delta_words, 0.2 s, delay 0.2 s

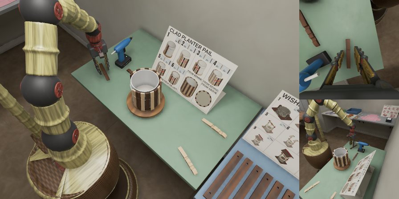R -268 934 837, 2 100 -4, -89 0 -46, 37. Base. Camera 1001, 0 83 55, 100 0 0

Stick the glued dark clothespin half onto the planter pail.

R right 4 down 15 away 2 tipaway 2 cw 1 tipleft 1 B500500500
